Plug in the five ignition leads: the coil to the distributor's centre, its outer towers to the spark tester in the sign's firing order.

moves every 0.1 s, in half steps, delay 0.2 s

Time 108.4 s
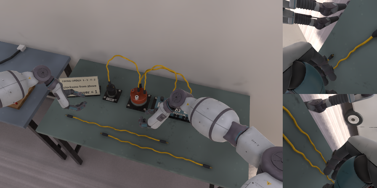C555 R501746389450568553450527418020t521538653i533578655m509578655e595658296 L412747415570561537488459591020t521462653i534422655m509421655e312664335

R519538476472488474500 L476538487487514536500
R520542478474490473500 L477538489487512536500
R520544478474492473500 L480542490488510538500
R519540481475492473500 L482540492486510539500
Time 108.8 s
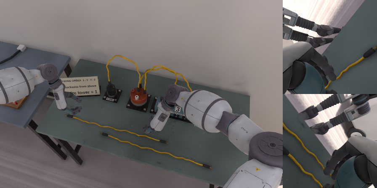C555 R506754383459585533462517409020t521538653i533578655m509578655e588653305 L405754412555579525507466594020t521462653i534422655m509422655e318661341

R517540481477494472500 L483540493486508537500
R515538484479496471500 L485538495486506537500
R514534486481498471500 L488536496486506537500
R512528492485498471500 L493528498485504535500
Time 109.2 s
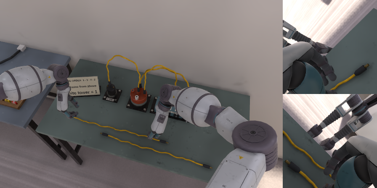C555 R511763377474596515469507405020t521538653i533578655m509578655e579654314 L400764410533593513522479595020t521462653i534422655m509421655e328662349

R508522493487498475500 L496524499488502532500
R507514495491498480500 L498516501490502527500
R504508499495500485500 L500510500492502520500
R502504499
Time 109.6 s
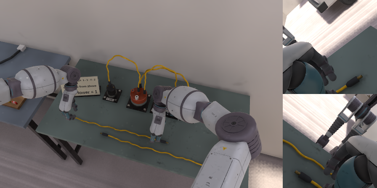C555 R514770374493600502471500404020t521538653i533578655m509578655e569655322 L396770409509600503528494596020t521462653i534422655m509421655e340665357

L502502499499500504500
R499500498
hold
hold
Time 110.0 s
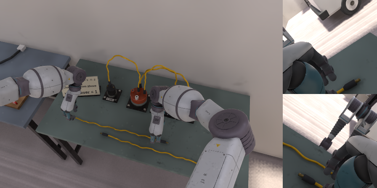C555 R515771374500600500471500404020t521538653i533578655m509578655e566655324 L395772409500600500529500596020t521462653i534422655m509422655e346666360

hold
R500498500 L500500500
hold
hold
hold
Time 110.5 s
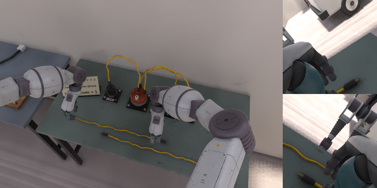C555 R515771374500600500471500404020t521538653i533578655m509578655e566654324 L396772409500600500529500596020t521462653i534422655m509422655e346666360

R520520495497500499500 L478518504499498498500
R539540490 L458534508e494510496
R535550490500500500500e513536489 L462544507500498500500
R520540497e512540487 L483538506
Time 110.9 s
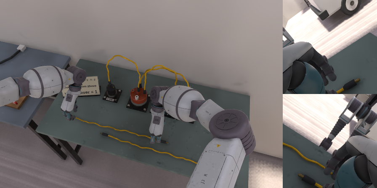C555 R517772374500600500471500404020t521538653i533578655m509578655e566655324 L394773409500600500529500596020t521462653i534422655m509422655e345666359

R508532499e502536493 L494532502
R503528497 L497528499
R500514500 L498514501
hold
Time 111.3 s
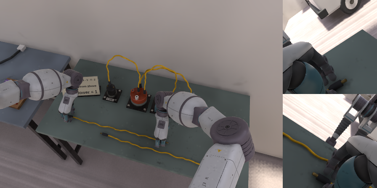C555 R522781372500600499471499404020t521538653i533578655m509578655e568663321 L389781410500600500528500596020t521462653i534422655m509422655e346670359

hold
Rt500499500 Lt501501500
hold
Rt500502500i500498500m500497500 Lt501499500i500502500m500502500
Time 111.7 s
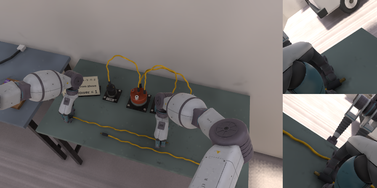C555 R522782372500600500471500404020t521538653i533578655m509578655e568664321 L389783410501600501528499596020t520462653i534422655m509422655e347671359

Rt500504500i500495500m500494500 Lt501496500i500505500m500505500
R498504501i500495500 L500504500m500505500
Rt500505500i500499500m500494500 Li500505500m500506500
Rt500506500m500494500 Lt501495500i499500500m500506500
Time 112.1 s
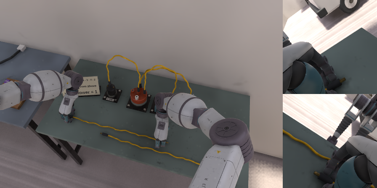C555 R522782372501600500471500404017t521538653i534576655m509576655e568664321 L389783410501600501528499596019t521462653i534424655m509423655e347671359

Rt500507500m500494500 Lt500494500m500506500
Rt500508499m500494499 Lm500506500
Rt500508498i500496499m500496498 Li500499500m500501500
Rt501519494i499491498m499492496 Lt501488496i500505498m499504497
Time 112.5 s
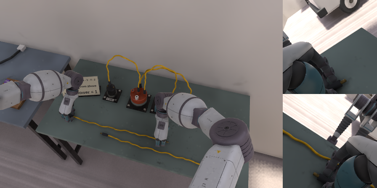C555 R522782372501600500471501404012t522540654i534575655m509569655e568664321 L389782410500600501528499596013t521461654i533426655m509430655e347670359

Rt502528490i498487496m499488493 Lt502477493i499511497m499510495
Rt503530489i498487496m499486493 Lt503470489i498514495m499514493
Lt503472490i498513496
hold
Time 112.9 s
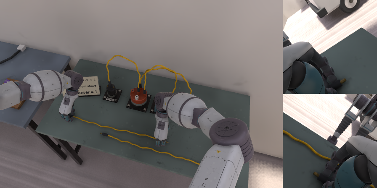C555 R522782372501600500471500404008t522542654i534572655m509568655e568664321 L389783410501600501528499596009t521458653i533428654m509431655e347670359

R500498500 L498498501
R500472500t502529489 L498470501
R500440500503500503500 L500438500501498496500
R499424498514500510500 L499422498505498483500
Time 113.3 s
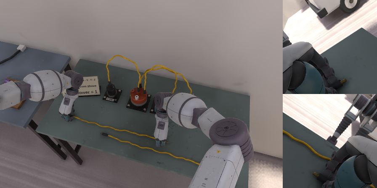C555 R522782372500600500471500404007t522543654i534572655m510568655e568664321 L389782410500600500528499596007t521458653i534429654m510432655e347670359

R499434490524502519500 L497434492509498471500
R499446490528504524500 L499446490511498466500
R502450495530504523500 L502450493511498464500
R505458496530504523500 L507458495511496464500
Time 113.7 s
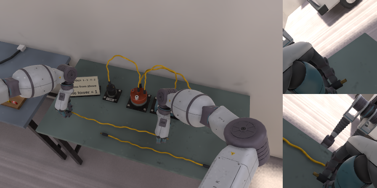C555 R521769372494599510471508405007t522543654i534572655m510568655e578654315 L389769410511599504526493596007t521458653i534429654m511432655e336663355

R509466495530506525500 L511464496511494464500
R514472497528508526500e565498421 L518470496511492464500
R517476500528510526500 L527474499511492464500
R522476507528510524500 L536478504511492464500e471500472
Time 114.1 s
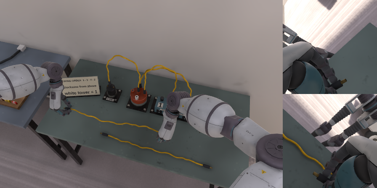C555 R522759373479592533465524409007t522543654i534572655m511568655e594650299 L391759409536592513520479596007t521458653i534429654m511432655e322660345

R527478516528512524500 L540478511509490465500e477500478
R530478523528512526500 L547476517509488465500
R533480527528512526500 L552476520508488463500
R535472532526514525500 L557472524508488463500
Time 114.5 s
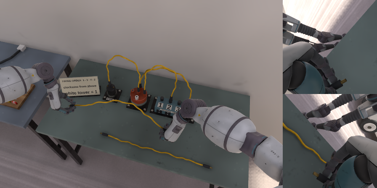C555 R526752375467578553453535419007t522543654i534572655m511568655e605652282 L399752411557579523506468594007t521458653i534429654m511432655e315660338

R536474536526516525500 L560474525507486466500
R537478538526518525500 L565478528507484466500
R538480540524518525500 L568478531507484466500
R538480542522520526500 L570482530505482466500
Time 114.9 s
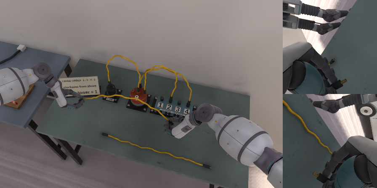C555 R533745382461559571439541432007t522543654i534572655m511568655e611658269 L412745416572561533488463592007t521458653i534429654m511432655e313663337

R536484542522520526500 L574484529503482467500
R533490539522520526500 L575490526502482465500
R529494539522522526500 L576494524502482465500e519540506
R522500537520522527500 L581500518501480468500e524546506
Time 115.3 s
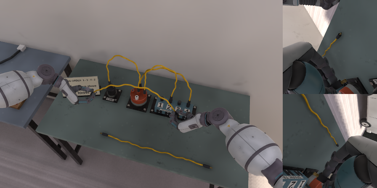C555 R542740392463539584423538449007t522543654i534572655m511568655e613667260 L428740423579541545468465588007t521458653i534429654m511432655e316669338

R513502536518522527500 L586502514501480468500e527554503
R505506532516524528500 L589508506501480466500e528566501
R497506529516524528500 L587506501499478467500
R493506522515524529500 L583506494497478467500
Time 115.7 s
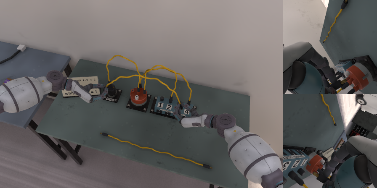C555 R548738400472520594410528467007t522543654i534572655m511568655e611679256 L445738428579522557449475582007t521458653i534429654m511432655e321678339

R492502518515524529500 L578502491495478468500
R493504517512522528500 L573506491496480472500
R497508522511520524500 L572508500496482476500
R504526541507512514500 L568516523497490484500
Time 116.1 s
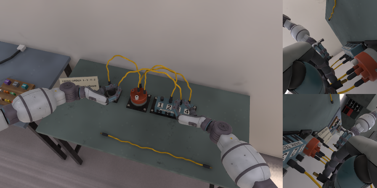C555 R548738406486506599402511486007t522543654i534572655m511568655e607695251 L462738428573506568432491573007t521458653i534429654m511432655e327694338

R509550556 L558530543
R509554556 L539532550
R506546540 L520530539
R502524518 L506514517
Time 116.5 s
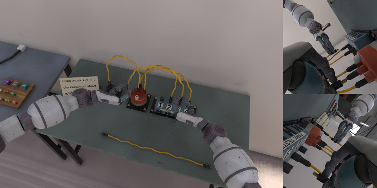C555 R550743413495500600400501495007t522543654i534572655m511568655e599707254 L475741433568500574426501568007t521458653i534429654m511432655e339707339

R499506503 L500502500
hold
L501502497
hold
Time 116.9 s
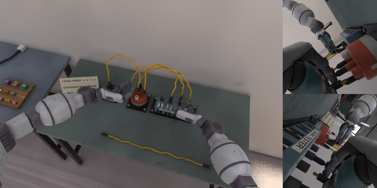C555 R551750419495500600400500495007t522543654i534572655m511568655e595711260 L478744438568500574426501568007t521458653i534429654m511432655e344709341

hold
R501500502 L501500502
R501500502
hold
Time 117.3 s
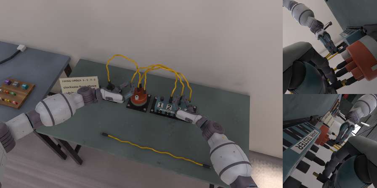C555 R551750419495500600400500495007t522543654i534572655m511568655e595711260 L478745438567500574426501567007t521458653i534429654m511432655e345709341

hold
hold
R499506496502502499500 L504510499499500498500
R498512494504502499500 L505520496499500496500
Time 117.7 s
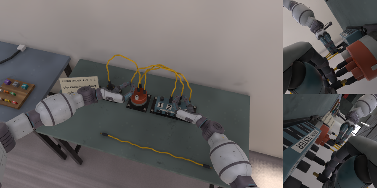C555 R552750419495500600400500495007t522543654i534572655m511568655e595711260 L478745438567500574426501567007t521458653i534429654m511432655e345709341

R498516494 L503522497
R500510500 L501514502501498497500
hold
L499506498500500500500
